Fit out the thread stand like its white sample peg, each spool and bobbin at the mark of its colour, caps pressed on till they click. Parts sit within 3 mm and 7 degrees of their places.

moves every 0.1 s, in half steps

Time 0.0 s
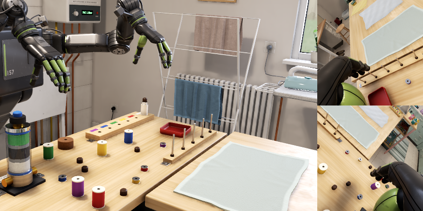C515 R425554507501600500593500462096t515488623i521606624m504606625r487607622l472604602e352537467 L496544572500600500408500538096t515512623i521394624m504394625r487393622l472396602e460536645

R498498502 L498498502
Lm500502500
Li498500500m500519499r500511501l500502501
L499498504i496500500m500544485r500542494l502524507
Li495500500m501555462r502563467l506554496
Lm502541456r503550448l507561468
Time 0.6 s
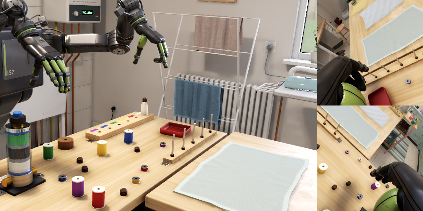C515 R425554507501600501593500462096t515488623i521606624m504606625r487607622l472604602e351537467 L496544572500600500408500538080t515512623i517394624m504439609r488438613l474424609e460536645

Li498500500m502517469r502523457l505538455
Ll501511465
Lm500501494l500500486
Lm500500496r500500498l500498495
Lr500500498l500499497 B501504497
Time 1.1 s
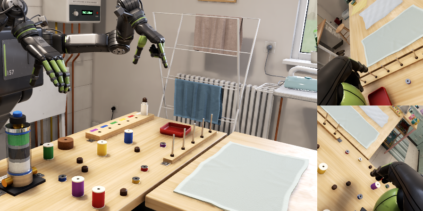C515 R425554507501600501593500462096t515488623i521606624m504606625r487607622l472604602e351537467 L496544572500600500408500538072t515512623i515395624m506456575r490461570l478461562e460536645

Lr500500498 B503516490
R501496506 Lr500500498l501500499 B507531480
Ll501500499 B510543472
Lr500500498 B512551467
Lr500499499 B513554465
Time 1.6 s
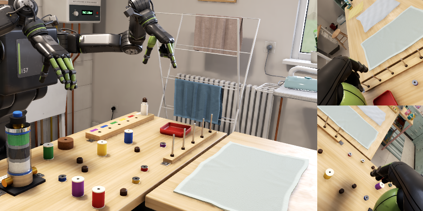C515 R428554517501600500589500455096t515488623i521606624m504606625r487607622l472604602e353537482 L504544576500600500411500545072t515512623i515395624m506456575r490461567l479461560e474536652

Lr500499499 B513551467
B510543472
B507531479
B504515489
hold
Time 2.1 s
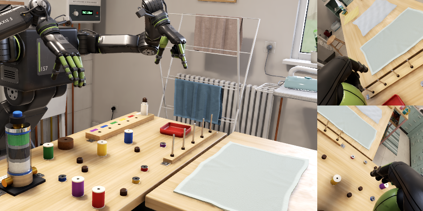C515 R433554527500600500585500447096t515488623i521606624m504606625r487607622l472604602e353537499 L514544579500600500416500554072t515512623i515394624m506456575r490460566l479461560e491536656

hold
hold
hold
hold
hold
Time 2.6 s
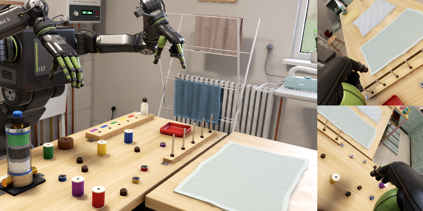C515 R432554525501600501585500447096t515488623i521606624m504606625r487607622l472604602e353537499 L513544577500600500415500553072t515512623i515394624m506456575r490460566l479461560e490536656

hold
hold
hold
L500498502t500499500i500501500
L504506499t500488501i500511501
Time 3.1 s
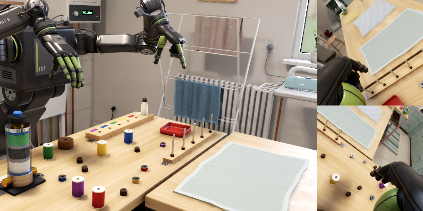C515 R432554526501600501585500447096t515488623i521606624m504606625r487607622l472604602e353537499 L514544577500600500415500553070t515511623i515396624m506456575r490460566l479461560e490536656

L511512496500502500500t500488501i500512501
L513518492500504500500t500485501i500515501
L514522490t500487500i500514500
L514528486500504500500t500487500i500513500
L519532485t500487500i500512500
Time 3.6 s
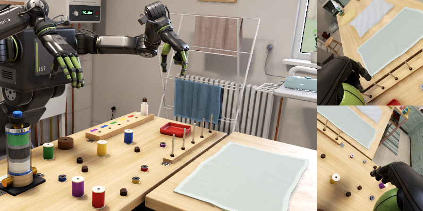C515 R432554526501600501585500447096t515488623i521606624m504606625r487607622l472604602e353537499 L518551574500600500417500556036t515489624i516419625m506456575r490460566l479461560e490539654

L521538483498504500500t500488500i500512500
L523542481498504500500t500490500i500505500
L525546482500504500500t500497500i500504500
L525548482500504500500t500498500i500503500
L523548479498504498500t500498499i500504499
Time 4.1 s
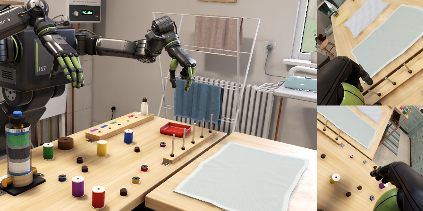C515 R432554526501600500585500447096t515488623i521606624m504606625r487607622l472604602e353537499 L525563568500600500419500559021t515479624i516429625m506456575r490460566l479461560e490545651

L523548481498504498500t501483496i501516496m500500497r500500498l500500498
L525548482498504500500t500495499i500505499m500500499r500500499l500500499
L525548482500504500500t501486497i501513497m500500498r500500498l500500498
L523548481500504500500t499508502i499491502m500500502r500500501l500500501
L521548483498504500500i499491502
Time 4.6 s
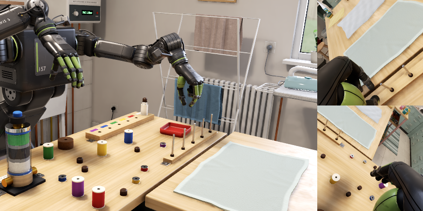C515 R432554526501600500585500447096t515488623i521606624m504606625r487607622l472604602e353537499 L531577562500600500422500562009t515470623i516436624m506456574r490460565l479461559e488550647

L519546485498504498500
L518542487498504498500
L516538488500504500500
L513534492500504500500
L509530493498504500500e495506491
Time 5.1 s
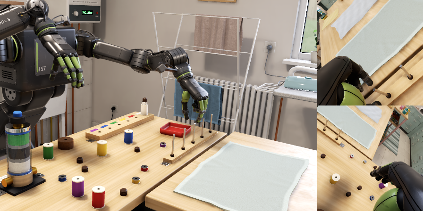C515 R432554526501600500585500447096t515488623i521606624m504606625r487607622l472604602e353537499 L536589558500600500424500565019t515477624i515430625m506456575r490460566l478461559e486555642

L507524497
L506518499500502498500
L504516499
L502508500500502500500
hold
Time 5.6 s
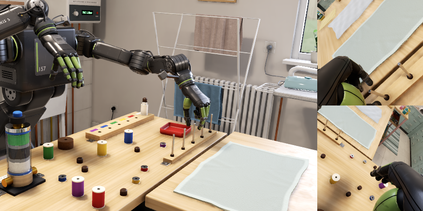C515 R432554526501600500585500447096t515488623i521606624m504606625r487607622l472604602e353537499 L538594557501600500425500567019t515477624i515430625m506456575r490460566l478461559e485556641

hold
hold
hold
L497496504
L497496506
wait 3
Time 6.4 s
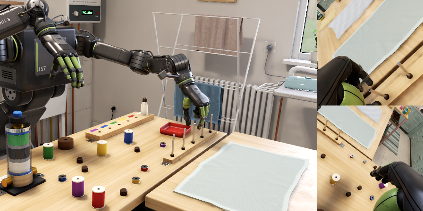C515 R432554526501600501585500447096t515488623i521606624m504606625r487607622l472604602e353537499 L537593557501600500426500567019t515477624i515430625m506456575r490460566l478461559e485556641

L502498502498500500500t501494500i500504500
L504500501
L504502503498498500500t500495500i500504500
Lt500496500i500504500
Lt500496500i500504500
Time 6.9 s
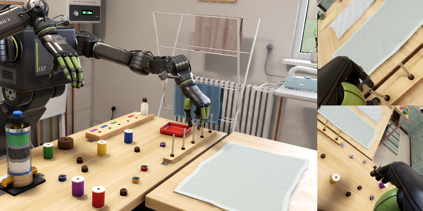C515 R432554526501600501585500447096t515488623i521606624m504606625r487607622l472604602e353537499 L538594557501600499425501566009t515470624i515435625m506456575r490460566l478461559e485556641

Li500504500
Lt500496500i500504500
Lt499496500i500504500
Lt499496500i500505500
Lt500496500i501505500
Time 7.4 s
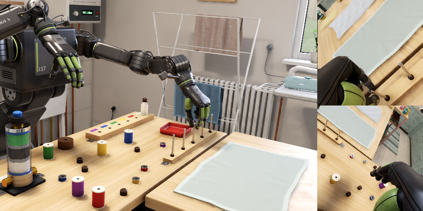C515 R432554526501600501585500447096t515488623i521606624m504606625r487607622l472604602e353537499 L538594557501600499425501566000t515464624i516441626m506456575r490460566l478461559e485556641

Lt500496500i500505500
Lt500496500i500505500
Lt500499500i500503500
Lt501496498i501505498m500500499r500500499
Lt501494498i501506498m500500497r500500497l500500497
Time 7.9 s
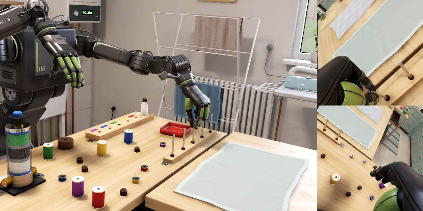C515 R432554526501600501585500447096t515488623i521606624m504606625r487607622l472604602e353537499 L538594557501600499425501566000t515462624i516445626m506456574r490460566l478461559e485556641

Lt501492498i501506498
Li501506498m500500497r500500497
Lm500500497r500500497l501499498
Li501507498m500500497l501499498
hold
Lm500500497r500499498l500500498
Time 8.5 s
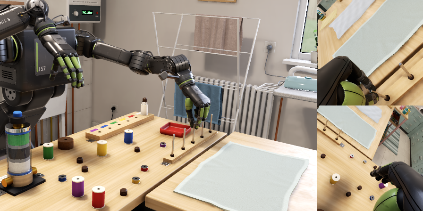C515 R432554526501600501585500447096t515488623i521606624m504606625r487607622l472604602e353537499 L538594557501600499425501566000t515461625i516445626m506456569r490460561l479460555e485556641

L500494502
L500480502
L497462504500502500500
L493440509500508500500
L485428516498514500500
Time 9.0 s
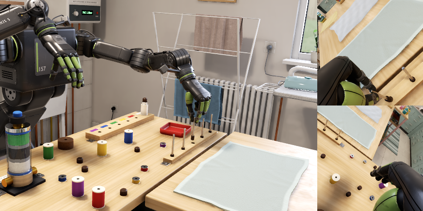C515 R432554525501600501585500447096t515488623i521606624m504606625r487607622l472604602e353537499 L537586557501600499427501568000t515461625i516445626m506456567r490459559l478460553e486553641

L465428531498522500500
L442438546498526500500
L427456556498528500500e519506578
L420474563498528502500e514514581
L415490564500528502500e508518580
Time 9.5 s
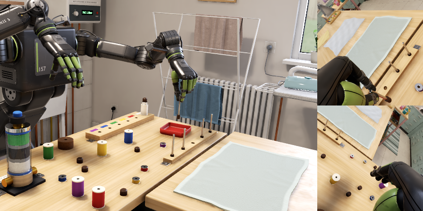C515 R432554526501600501585500447096t515488623i521606624m504606625r487607622l472604602e353537499 L522572569502600496445504583000t515461625i516445626m506456567r490459559l478460553e490553659

L415500564500530500500
L415506564498530502500
L415512566498528502500
L415516564498528502500
L416520562500530502500
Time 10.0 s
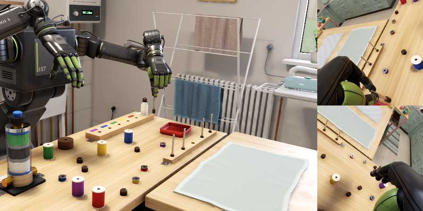C515 R432554526501600501585500447096t515488623i521606624m504606625r487607622l472604602e353537499 L500574586502600494469506595000t515461625i516445626m506456567r490459559l478460553e490559680

L418522560500530502500
L420524559498528502500
L431524552498528502500
L443522542498528502500e482502552
L457520530498524500500e486498540
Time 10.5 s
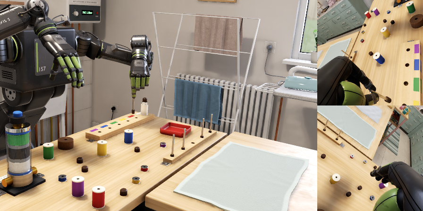C515 R432554526501600500585500447096t515488623i521606624m504606625r487607622l472604602e353537499 L481581600501600492495508600000t515461625i516445626m506456567r490459559l478460553e485562697

L470516522500518500500e488506523
L484510512e494506511
hold
hold
hold
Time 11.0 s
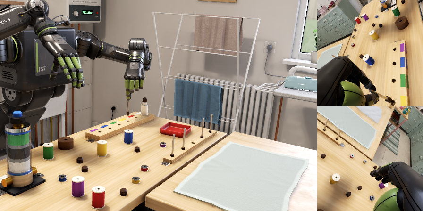C515 R432554526501600500585500447096t515488623i521606624m504606625r487607622l472604602e353537499 L477583603500600492503508600000t515461625i516445626m506456567r490459559l478460553e483563701

hold
hold
hold
L498498500
hold
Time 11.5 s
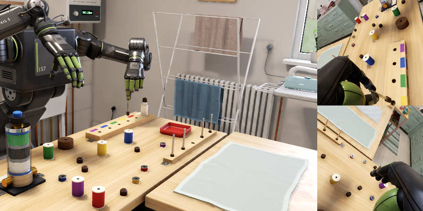C515 R432554526501600500585500447096t515488623i521606624m504606625r487607622l472604602e353537499 L477583602500600492503508600000t515461625i516445626m506456567r490459559l478460553e483563701

hold
hold
L500510502502500500500
L502520502504500503500
L502520502
L500514502502500500500
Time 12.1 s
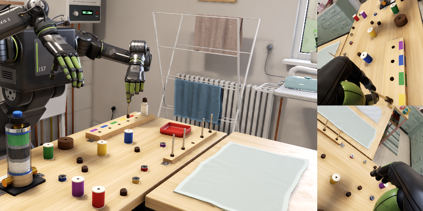C515 R432554526501600500585500447096t515488623i521606624m504606625r487607622l472604602e353537499 L477587602499600494503506600000t515461625i516445626m506456567r490459559l478460553e483564700

L498508502
hold
hold
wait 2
L500500502
L500504500
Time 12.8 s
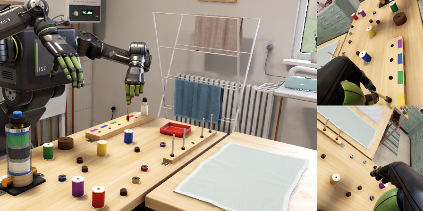C515 R432554526501600500585500447096t515488623i521606624m504606625r487607622l472604602e353537499 L477588602499600495503505600000t515461625i516445626m506456567r490459559l478460553e483565700

L500506500
L500504498
L500504498
L500504500
L500504502
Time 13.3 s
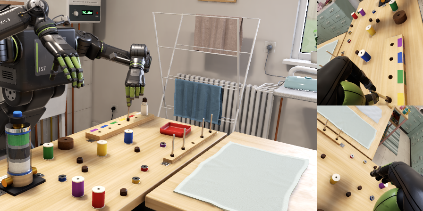C515 R432554526501600500585500447096t515488623i521606624m504606625r487607622l472604602e353537499 L478590602499600495503505600000t515461625i516445626m506456567r490459559l478460553e483565700

L498506502
L498508502
L498508502
L498510502
L498508502
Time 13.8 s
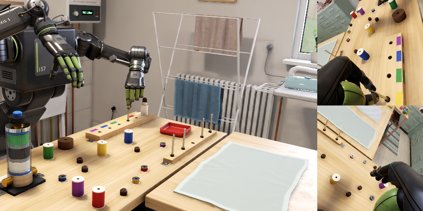C515 R432554526501600500585500447096t515488623i521606624m504606625r487607622l472604602e353537499 L478593602499600495503505600000t515461625i516445626m506456567r490459559l478460553e482566701

hold
hold
hold
Lt500497499i501504499
L500496502t500499500i500501500
L500494502t500502500i500498500
